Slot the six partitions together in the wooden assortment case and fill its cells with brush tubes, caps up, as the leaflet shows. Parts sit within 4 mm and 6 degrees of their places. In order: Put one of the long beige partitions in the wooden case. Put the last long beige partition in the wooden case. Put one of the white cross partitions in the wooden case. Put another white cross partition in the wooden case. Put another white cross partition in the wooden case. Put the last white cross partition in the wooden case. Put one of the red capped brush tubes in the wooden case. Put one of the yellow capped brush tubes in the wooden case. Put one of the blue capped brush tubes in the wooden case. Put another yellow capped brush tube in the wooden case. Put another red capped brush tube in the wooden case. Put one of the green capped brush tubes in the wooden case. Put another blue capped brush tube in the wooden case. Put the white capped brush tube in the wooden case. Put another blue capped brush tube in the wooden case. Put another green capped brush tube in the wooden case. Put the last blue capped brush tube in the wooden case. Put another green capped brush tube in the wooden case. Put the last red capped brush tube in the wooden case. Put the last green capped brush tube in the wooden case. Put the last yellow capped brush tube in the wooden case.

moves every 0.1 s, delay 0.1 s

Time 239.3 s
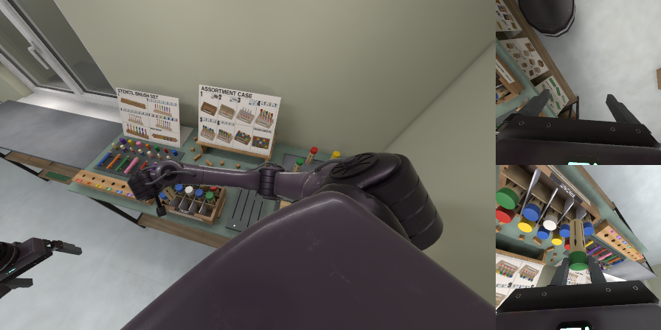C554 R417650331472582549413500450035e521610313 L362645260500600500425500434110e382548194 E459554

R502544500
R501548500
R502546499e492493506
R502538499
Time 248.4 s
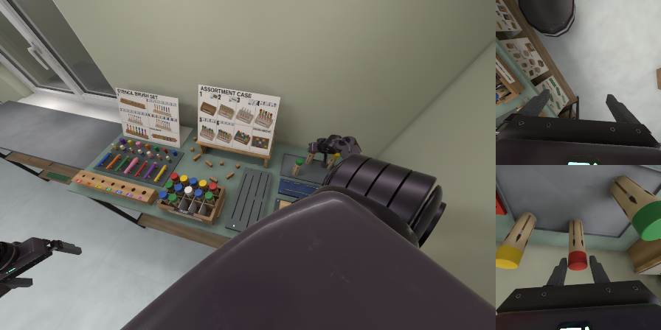C554 R590680404500582557400500500035e587606289 L361645260500600500425500434110e380548194 E459554

hold
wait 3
R500490499
R500480499e506495499
R500467498e509493497
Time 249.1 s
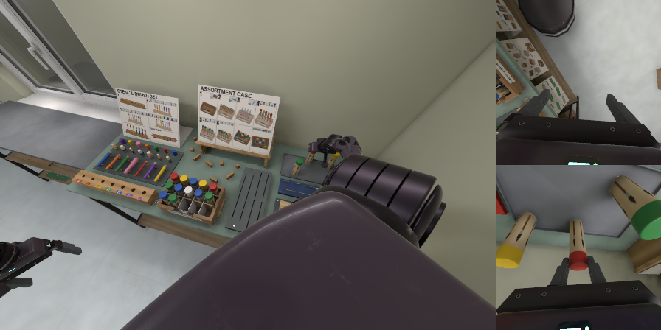C554 R590677404500582557400500500034e589605288 L361645260500600500425500434110e380548194 E459554

R499455497
R496448494
R492447491
R484452485
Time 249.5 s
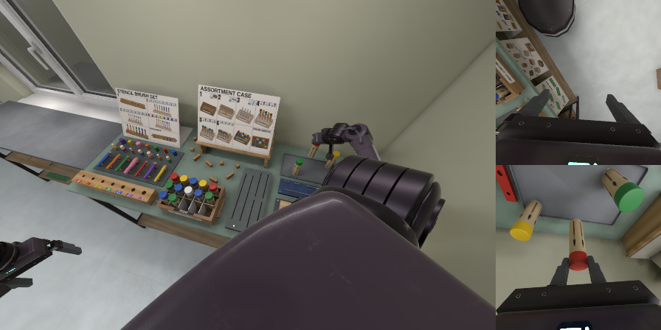C554 R589658402500582557400500500034e592603285 L361645260500600500425500434110e380548194 E459554

R477459478
R469474470500499500500
R462488465499498501500
R457496464499496501500
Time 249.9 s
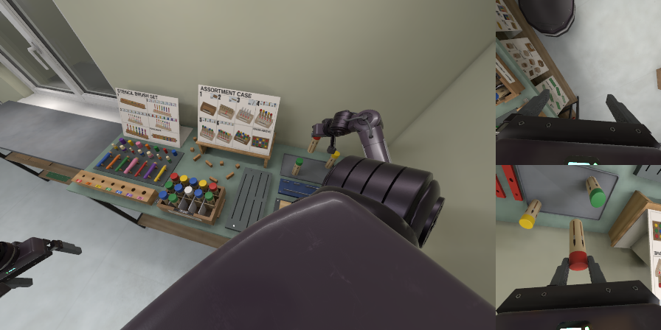C554 R577643392500582557400500499034e590606278 L361645260500600500425500434110e380548194 E459554

R455499466500495500500e494507480
R453501469500495500500e495506483
R452501471500494501500
R451500473500494501500
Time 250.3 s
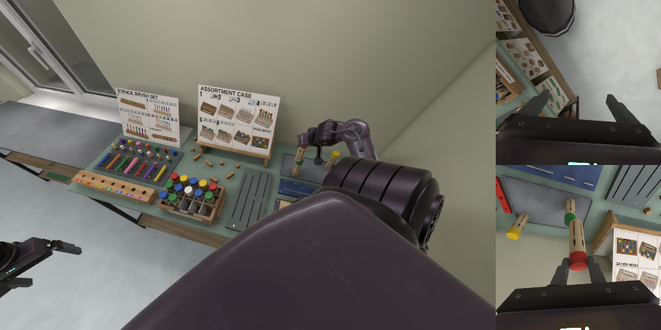C554 R557643378496582556400500492034e588609270 L361645261500600500425500434110e381548195 E459554

R450500474500494500500
R450500476500494500500
R450500477500495501500
R450500477500495501500e491505506
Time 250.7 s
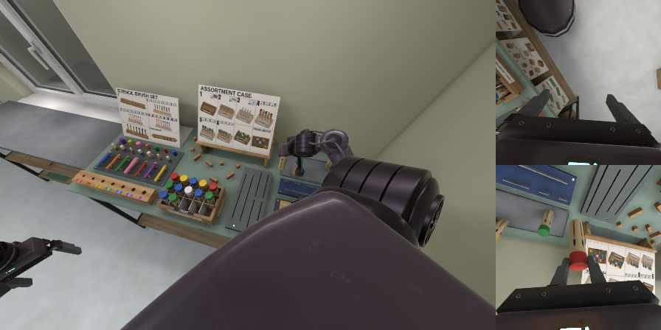C554 R535643367491582556401500483034e584612268 L361645261500600500425500434110e381548195 E459554

R450500478500494500500e492505511
R450500479500494500500e491506514
R449500480500494501500e492504518
R449500480500494501500e492503524
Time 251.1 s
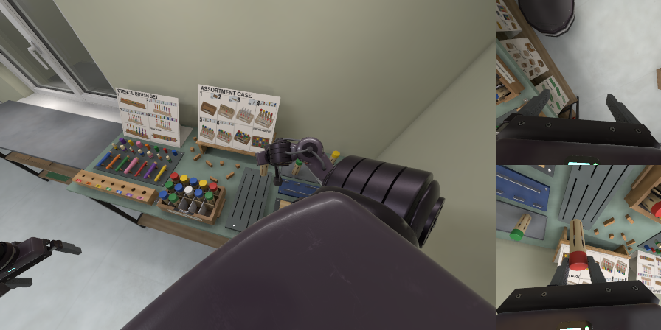C554 R512643357486582555403500475034e581614274 L361645261500600500425500434110e381548195 E459554

R449500480500494500500e489504529
R449500481500494500500e483505532
R449500481500494501500e477505532
R449500482500494501500e472505530
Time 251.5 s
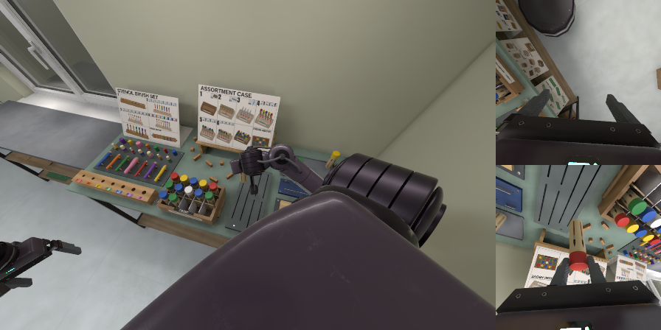C554 R492643350482583554405501468034e577615284 L362645261500600500425500434110e381548195 E459554

R449500482499494500500e467507528
R449500481499494501500e463505526
R448500481500494501500e460504524
R448500481500494500500e458503521
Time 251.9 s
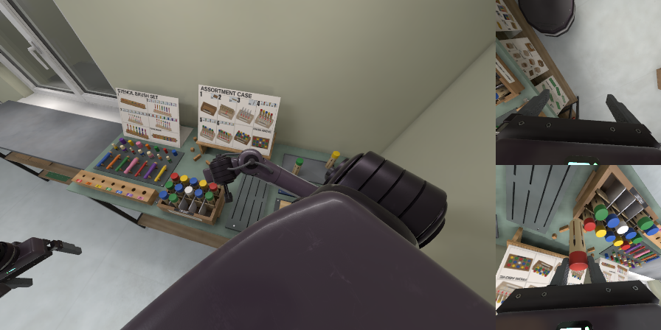C554 R469644342478583551408500460034e564617296 L362645260500600500425500434110e381548194 E459554

R449499481500495501500e456501518
R450499482500495501500e455497516
R451500482500496500500
R457499484499497501500
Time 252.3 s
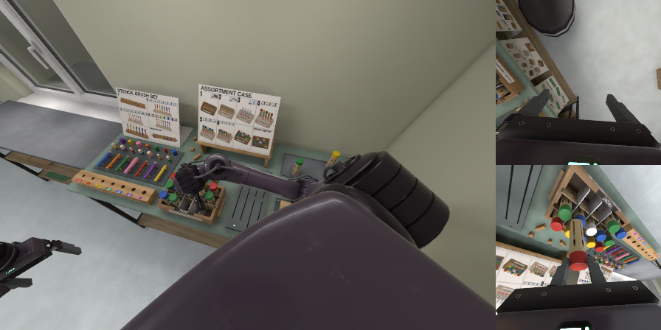C554 R446644334474583550412501453034e545617305 L362645260500600500425500434110e381548194 E459554

R466499488
R480499492
R491499495
R497499498
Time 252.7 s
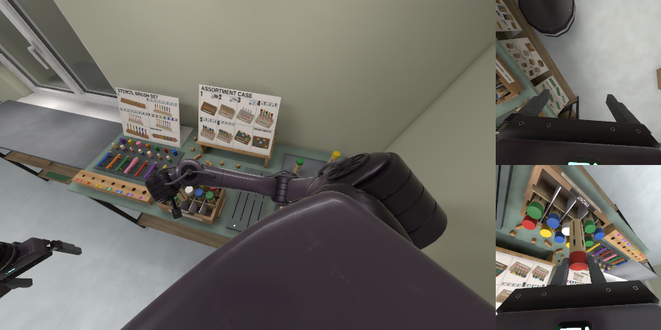C554 R430644328472583549413500451034e531615308 L362645260500600500425500434110e382548194 E459554

hold
hold
hold
hold
R502499500
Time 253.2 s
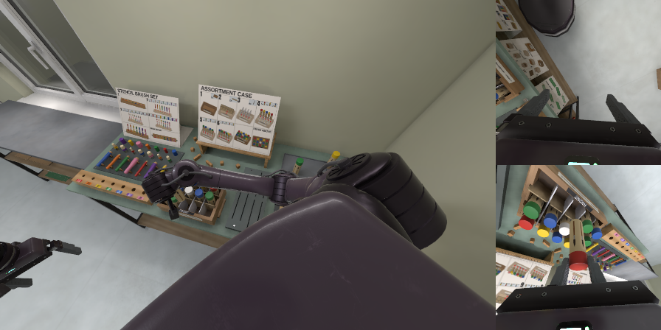C554 R429644328472583548413499451034e530615308 L362645260500600500425500434110e381548194 E459554

R503500501
hold
hold
R502499500
hold
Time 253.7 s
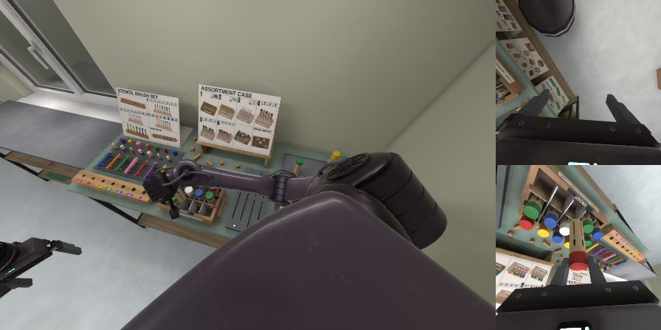C554 R429644328472583548413499451034e530615308 L362645260500600500425500434110e381548194 E459554

R502500500
R502506500501500500500
R502515499
R502527499
R502539499500499500500
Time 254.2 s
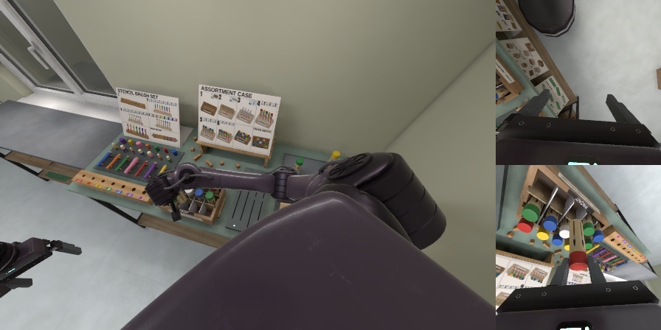C554 R429651328472582549413500451034e532612313 L362645260500600500425500434110e381548194 E459554

R501546500
R502549500
R502544500
R502535499
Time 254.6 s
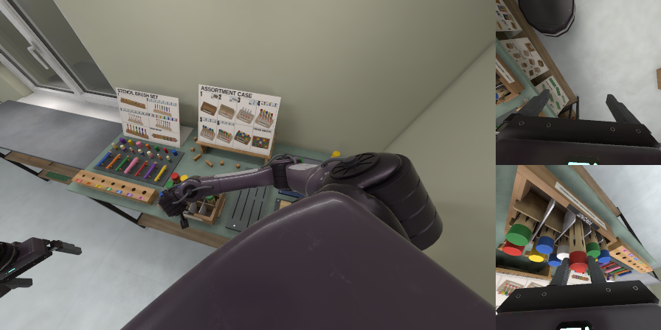C554 R429670328472582549413501450034e531608318 L362645260500600500425500434110e381548194 E459554

R502522499
R502511499
R501504499
Re495498501
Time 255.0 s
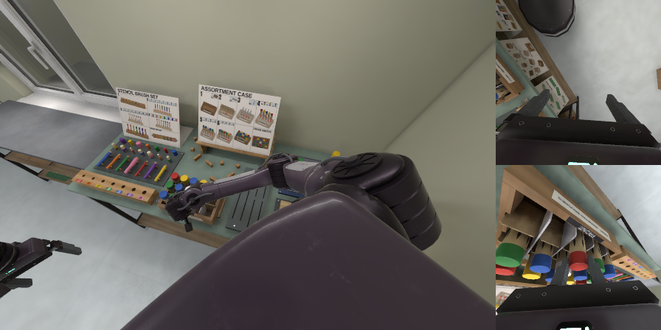C554 R429679328472582549413500450034e529607319 L362645260500600500425500434110e381548194 E459554

hold
hold
R501500500500500500510
R501500500500500501508
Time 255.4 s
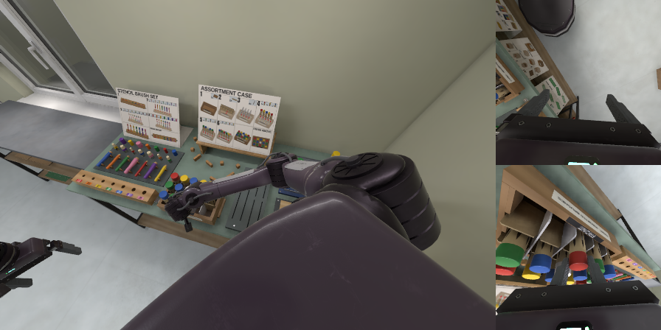C554 R429679328472582549413500450034e528606320 L362645260500600500425500434110e381548194 E459554

hold
hold
hold
hold
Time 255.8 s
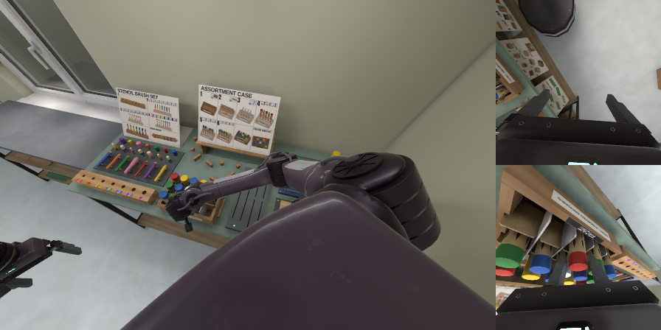C554 R429679328471582549413500450042e529606320 L362645260500600500425500434110e381548194 E459554

R502499499
R502499499
hold
hold
R501491500
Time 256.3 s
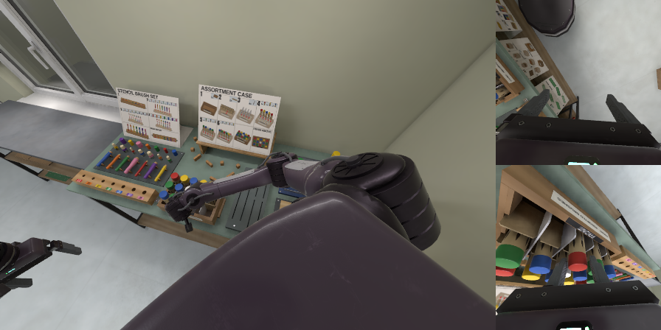C554 R429679328471582549413500450042e529606320 L362645260500600500425500434110e381548194 E459554

R501481500
R503469500
R505459501
R509453504
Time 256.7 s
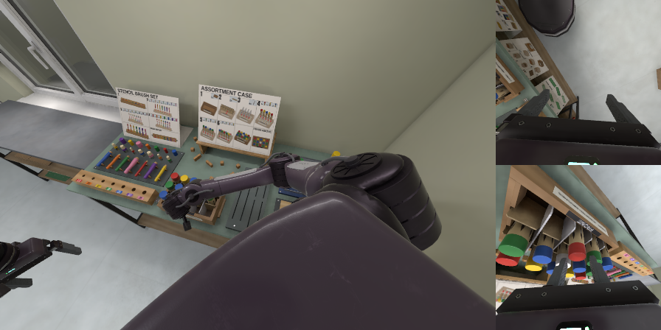C554 R430671328471582549414500450042e531607319 L362645260500600500425500434110e382548194 E459554

R516452508
R526458513
R535466517500501499500
R543476521500503499500
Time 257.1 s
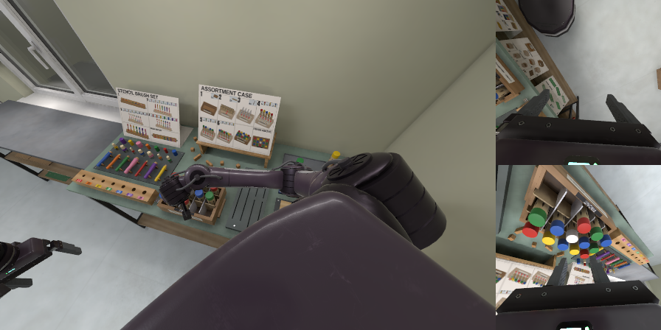C554 R438649332471582549414500450042e543615310 L362645260500600500425500434110e382548194 E459554

R547485523500505500500
R549492524500506500500
R550497524500508500500e527502485
R550499524501509500500e526499486
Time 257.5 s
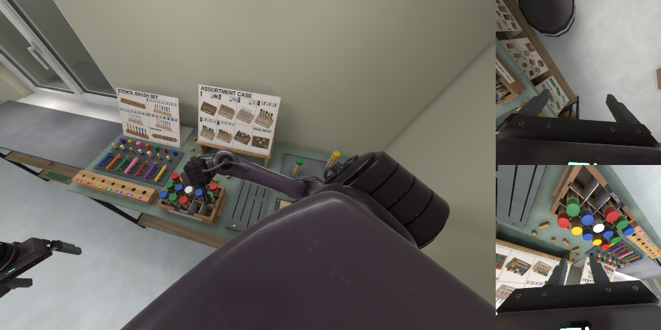C554 R458643343475583551410499456042e556618300 L362645260500600500425500434110e381548194 E459554

R550500524500509500500e527499484
R551501522500509500500e524499481
R551500521500509499500e522499481
R551500521500509499500e519498480
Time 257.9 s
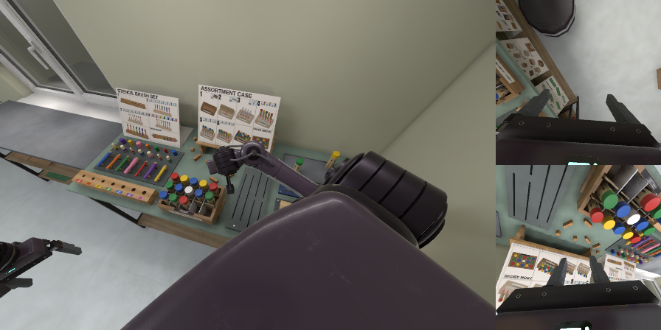C554 R480643353482582554405499469042e568617291 L362645260500600500425500434110e381548194 E459554

R550499520500509500500e516498481
R551500520500509500500e513499482
R551500519500509500500e510499482
R551499519501509500500e508499484
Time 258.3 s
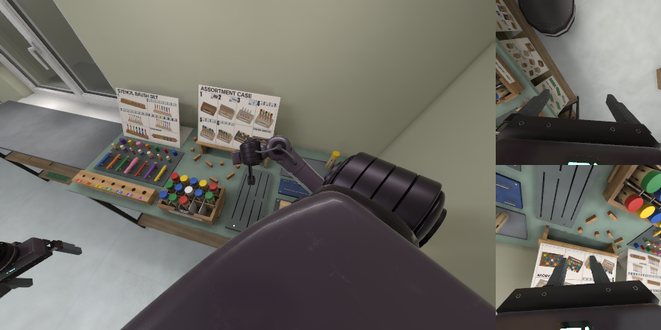C554 R499644362488583555402499480042e574617284 L362645260500600500425500434110e381548194 E459554

R552499518501509499500e506500486
R552499517500509499500e503499489
R552499516500509500500e504498492
R552500516500508500500e506497495
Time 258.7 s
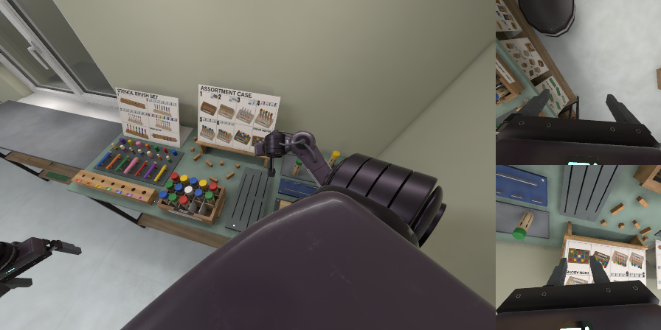C554 R525643371497582557400500495042e577616276 L362645261500600500425500434110e381548194 E459554

R552501515500508500500e507496497
R552503515500508500500
R551508514500506499500
R548516513
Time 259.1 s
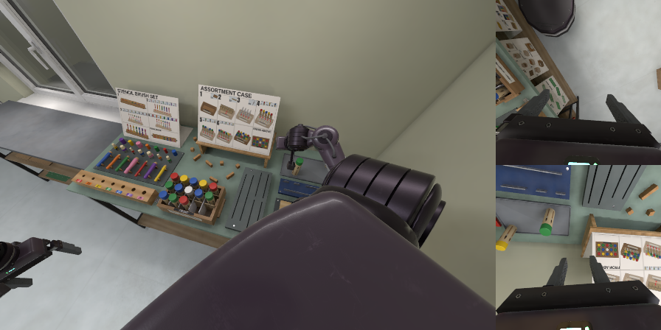C554 R548645378503583556400499507042e582613273 L362645261500600500425500434110e381548194 E459554

R544524512500501500500
R535533510
R526540507501501500500
R515539503e509492498
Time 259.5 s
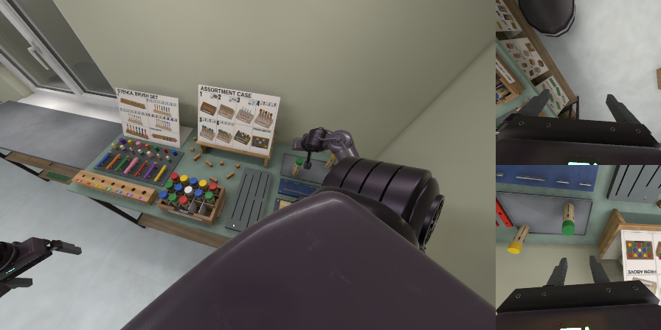C554 R563655383504583556400499508042e588609271 L361645261500600500425500434110e380548195 E459554

R507534501
R502523499
R500512498
hold
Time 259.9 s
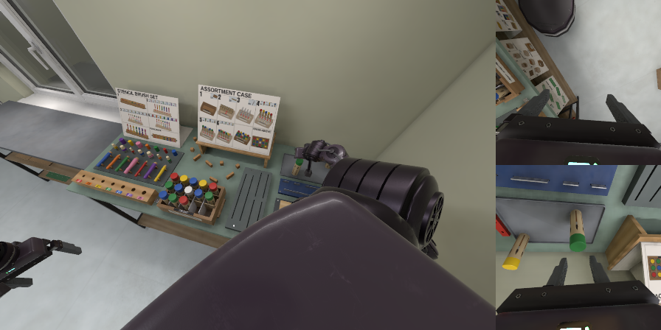C554 R568670385505582556400500509042e591607270 L361645261500600500425500434110e381548194 E459554

hold
hold
R500500499
R500501499
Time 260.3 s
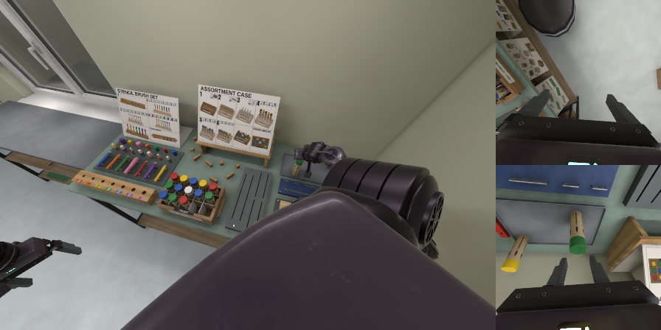C554 R568671385505582556400500509042e591607270 L361645261500600500425500434110e381548195 E459554

R500505499
R500511499
R500516499
R500518499500499500500
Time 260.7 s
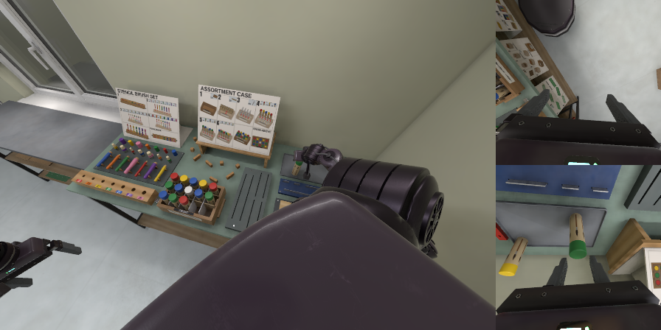C554 R568676385505582556400500509042e590607271 L361645261500600500425500434110e381548195 E459554

R500514499
R500507499
R500502499
R500500499
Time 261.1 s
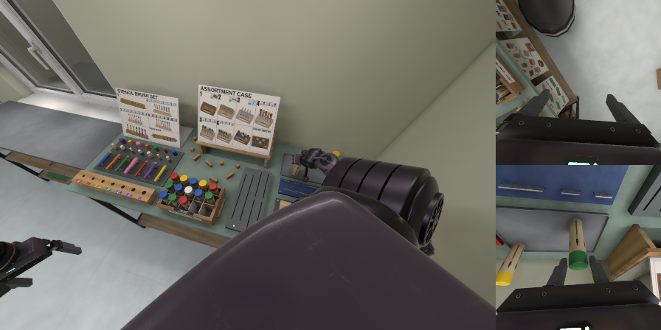C554 R568680384505582556400500508042e590607271 L361645261500600500425500434110e381548194 E459554

hold
R500499499500500500489
hold
hold
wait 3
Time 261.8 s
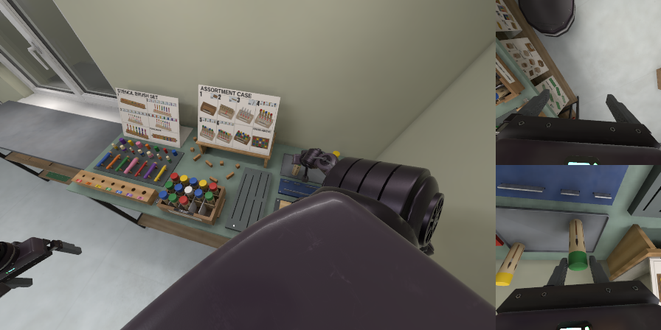C554 R568680385505582556400500508035e590607272 L361645261500600500425500434110e381548195 E459554

hold
R501499499500500500496
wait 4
R500499499
R499499499
hold
hold
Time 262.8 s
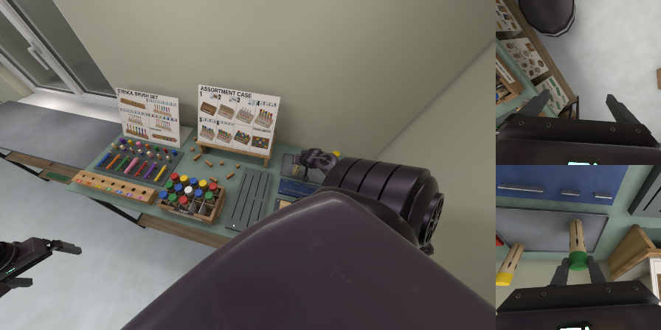C554 R568680384505583556400500508035e590607272 L361645261500600500425500434110e381548194 E459554

R500499498
hold
R501498499
R501490499
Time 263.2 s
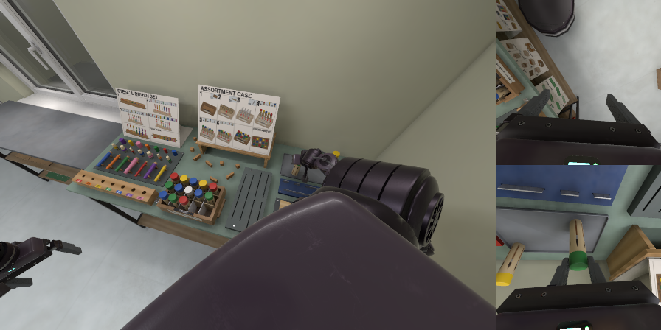C554 R567680384505583556400500508035e590607271 L361645261500600500425500434110e381548194 E459554

R500480499
R498467498e503497498
R496456497e502498498
R489451494e497503499
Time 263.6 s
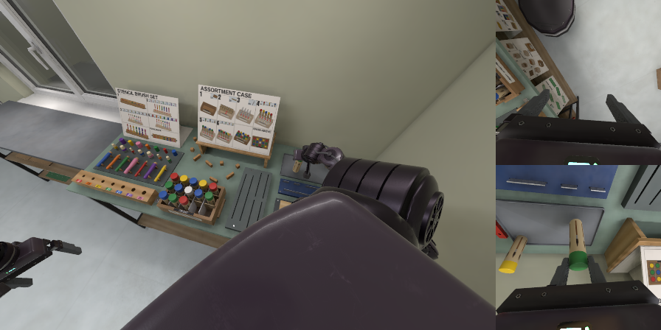C554 R566666384504582557400500508035e591607270 L361645261500600500425500434110e381548194 E459554

R480452490e491508501
R470458485e487511502
R462466481500500500500e482515504
R456476479500499500500
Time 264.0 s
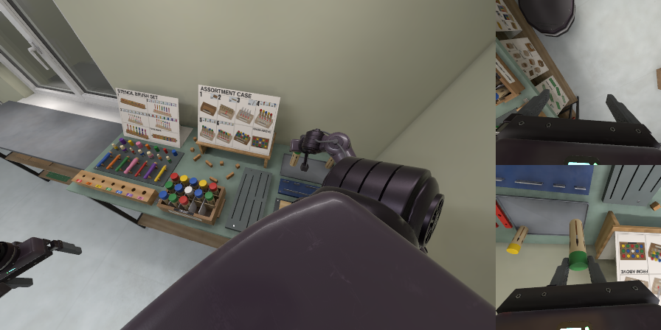C554 R556650379505582557400500508035e587609269 L361645261500600500425500434110e380548195 E459554

R452484477500497500500
R449491476500494500500
R449495476500492500500e492505503
R449498476500491501500e499501507
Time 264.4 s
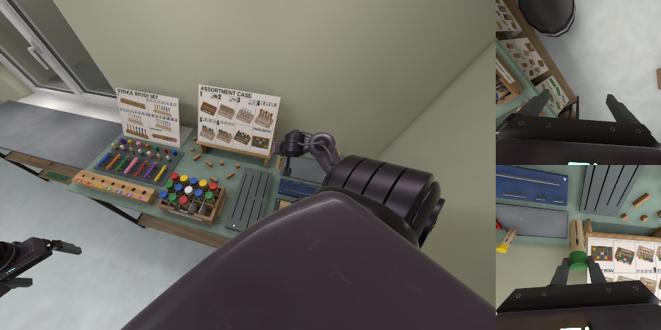C554 R535643369501582557400500502035e580615269 L362645261500600500425500434110e381548195 E459554

R449500476500490501500e503498512
R449500476500490500500e503497518
R449500475499490500500e500499523
R449501475499490501500e495500526
